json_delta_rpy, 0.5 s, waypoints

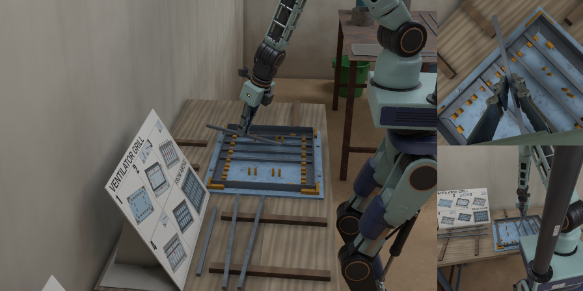R 488 23 82, 30 -16 -94, -49 -87 0, 9. Base. Camera 334 1696 860, 12 -89 -45, -99 -13 -2

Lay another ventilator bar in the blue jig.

{"arm": {"position": {"x": -71.0, "y": 102.6, "z": -3.5}, "rotation": {"roll": 0.2, "pitch": 1.2, "yaw": 28.5}, "grip": 0.00}, "base": {"forward": 0.1, "left": 0.0, "turn_left": 0.0}}
